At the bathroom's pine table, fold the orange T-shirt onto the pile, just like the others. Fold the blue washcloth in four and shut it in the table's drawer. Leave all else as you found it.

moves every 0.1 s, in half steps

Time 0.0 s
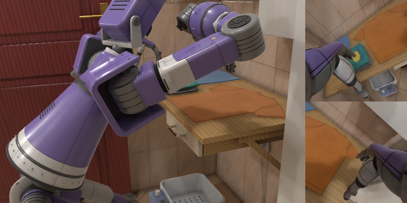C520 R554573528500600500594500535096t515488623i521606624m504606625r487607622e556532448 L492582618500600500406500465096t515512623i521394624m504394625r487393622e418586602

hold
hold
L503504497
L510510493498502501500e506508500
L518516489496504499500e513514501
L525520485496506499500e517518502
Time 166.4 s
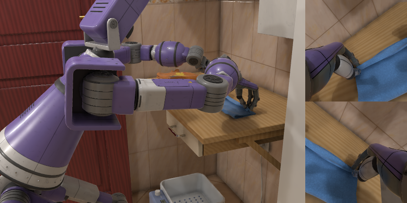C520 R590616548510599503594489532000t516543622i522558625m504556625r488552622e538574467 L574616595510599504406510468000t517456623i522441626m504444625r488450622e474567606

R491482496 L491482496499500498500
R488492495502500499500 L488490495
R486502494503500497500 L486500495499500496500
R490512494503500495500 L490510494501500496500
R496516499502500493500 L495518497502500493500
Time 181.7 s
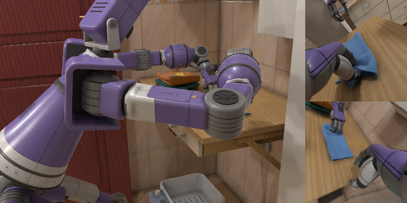C520 R574599512504600508546491588043t515518624i521576625m504576625r487576622e538571418 L561620587504599489466511593002t517457621i521440625m504441624r488444621e484574599

Li500511496
Lt500487495m500505499r500501500
Li499512496
L500506500
Lr500501500
Li500512496m501505498
L500504500
L500498500t501486495
L500492500
L501486498502498499500t500486494i499513495m500506498r500501500
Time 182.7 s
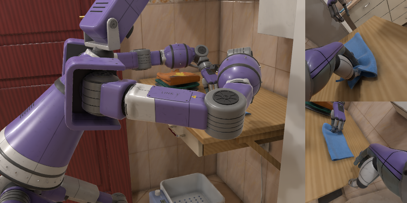C520 R575600512504600508546491588043t515518624i521576625m504576625r487576622e538571418 L561620587503599489466511593001t517457622i521440625m505441625r488445622e484574599

L501482498
L501480496t500485493
L501478496
L502478493t500485494
L502480493
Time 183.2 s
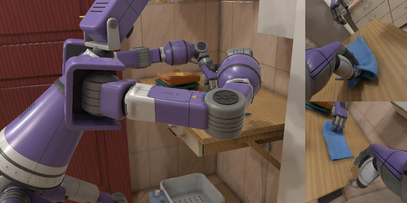C520 R575600512504600508546491588043t515518624i521576625m504576625r487576622e538571418 L561614586504599490465510593001t517457622i521440625m504442625r488446622e484572600

L504480493i499514495r500501500
L502482493m500507497
L503486495
L501490498
hold
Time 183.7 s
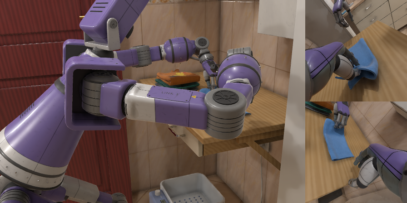C520 R575600512504600508546491588043t515518624i521576625m504576625r487576622e538571418 L562610584504599490465510593001t517457622i521440625m504442625r488447622e484570600

hold
hold
R498500499 L502494493502500501500
R495500497500502500500 L506486486507500502500
R493500496 L507480479511500503500
R492500494502504499500 L509478479512500505500
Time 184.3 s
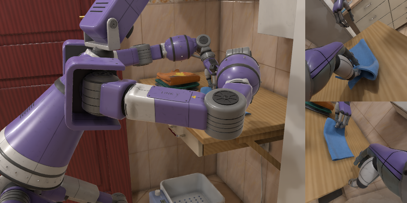C520 R574600511504600508547491588043t515518624i521576625m504576625r487576622e538571417 L563608582502600495465506593001t517457622i521440625m504442625r488447622e485568599

R490500492502506499500 L510476476514500505500
R490500492502506499500 L511476472514500506500
R488502493501504498500 L511480466516500506500i499514495
R488502493501506498500 L515486463519500507500
R488500493502506499500 L516490460519500507500t501484493e527474476
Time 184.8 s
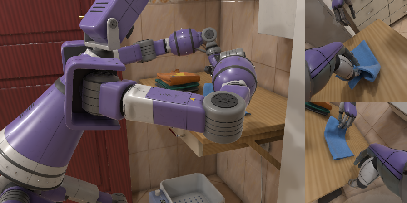C520 R571600510506599510551489585043t515518624i521576625m504576625r487576622e536571414 L566602575497600509465491593001t517458623i521441625m504442625r488447622e490563595

R488500493502506499500 L517490458519500507500
R487500491502506499500 L515496458519500507500
R485500492502506499500 L514502459519500507500
R485500492502506499500 L514508461519500507500i499514495r500501500
R488500493501506498500 L515510463519500507500
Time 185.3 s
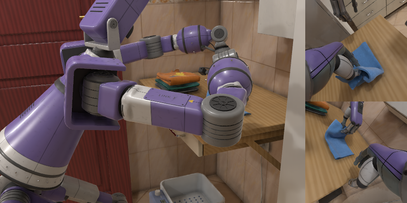C520 R567600508507599511556487582043t515518624i521576625m504576625r487576622e535572411 L569602564490596526466472590001t517458623i521441625m504443625r488447622e498558587

R488500493501506498500 L515512465519500507500
R488500493502506499500 L513512465518500505500t501483493
R488500493502506499500 L512516468518500505500
R490500492502506499500 L512522470516500506500
R490500492502506499500 L511526474514500505500
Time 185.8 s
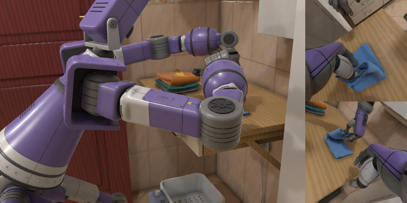C520 R564599506510599512560484578043t515518624i521576625m504576625r487576622e533572408 L573606556485590541468456584001t517458623i520442625m504443625r488448622e505558576

R492500494502504499500 L510524476514502505500t501482492
R491500496502504499500 L507520479512500505500
R493500498 L505518482509500504500
L503510489
hold
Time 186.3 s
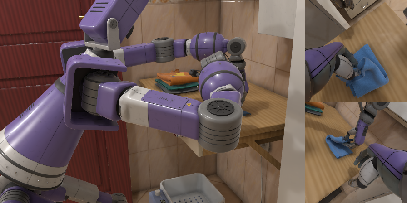C520 R562600505510599513562483576043t515518624i521576625m504576625r487576622e533573407 L574611552482585549470448580001t517458623i520442625m504443625r488448622e509559569

L500500500
hold
hold
L503504495502500501500
L504508493504500501500
R499500498 L505510488505500503500e511494478
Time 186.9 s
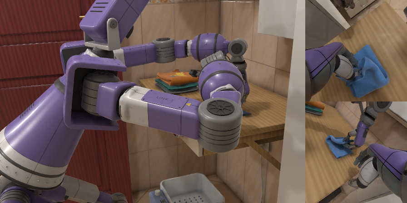C520 R562600505510599513562483576043t515518624i521576625m504576625r487576622e533573407 L575612551481584551470446579001t517458623i520442625m504443625r488448622e510559568

L505510486507500502500m501506498e509496479
L506510484507500502500
L506514486505500503500
L507516488i500514495
L505516488502500501500m500506497
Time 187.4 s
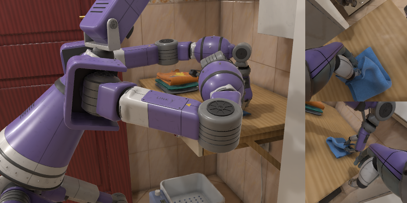C520 R562599505510599513562483576043t515518624i521576625m504576625r487576622e533573407 L576615547480582554472442576001t517459623i521442625m504443625r488448622e512560562

L504512491
L502510493502500499500
L501506496
hold
hold
hold
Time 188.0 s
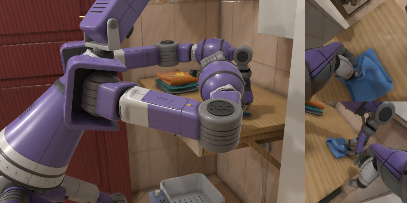C520 R562600505510599513562483576043t515518624i521576625m504576625r487576622e533573407 L576617546480581555472441576001t517459623i521442625m504444625r488448622e513561560

L501500498496500499500
L503500495491500498500
L503500495489500497500
L501500496488500495500
L501500496483500492500t500487495i500510496m500504498r500499500
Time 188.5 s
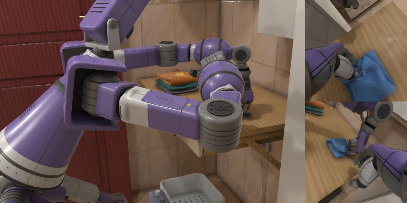C520 R562600505510599513562483576043t515518624i521576625m504576625r487576622e533573407 L577617544482586548470449581001t517459623i521442625m504444625r488448622e512562562

L501500498477500492500t499498499i500504499m500500499r500495500
L501500498475500490500t498508501i500497500m500496500r500492500
L501500498475500490500i500499500m500497500
L501498498476500490500t498512501i500494499m500493500r500492500
L501498498477500492500t499507501i500497500m500497501r500497500
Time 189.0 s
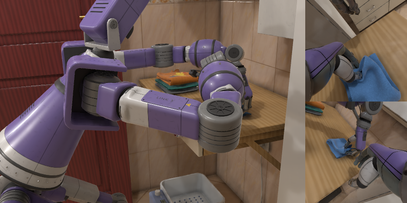C520 R562600505510599513562483576043t515518624i521576625m504576625r487576622e533573406 L578617543490596528467470590016t515469624i521438625m504438625r488438621e508565572

L501498498477500492500t499507500i500493500m500494500r500493500e483510528
L501498498477500492500t500502500i500497500m500498500r500497500
L501496498476500490500t500505500i500494500m500494500r500493500
L501496496477500492500t500501500i500498500m500498500r500498500
L502496493482500495500t500504500i500496500m500496500r500496500
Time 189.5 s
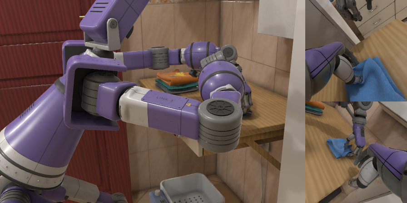C520 R562600505510599513562483576043t515518624i521576625m504576625r487576622e533573406 L578616541497600508465492593027t515474624i521432625m504432625r488432622e504569579

L503496489486500495500t500502500i500499500
L505496488491500496500t500503500i500498500m500497500r500497500
L505496488491500496500i500498500
L506496486491500496500
L505498486491500496500t500501500m500499500r500499500
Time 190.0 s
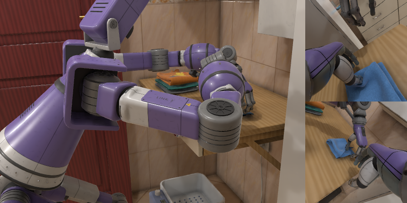C520 R562600505510599513562483576043t515518624i521576625m504576625r487576622e533573407 L580615537501600498465502594033t515477624i521429625m504429625r488428622e503571579

L505496486491500496500
L505494488493500498500t501502500i500499500m500499500r500499500
L504484491495500497500
L502474493i500498500m500498500r500499500
L503468495498500501500t500501500i500499500r500499500
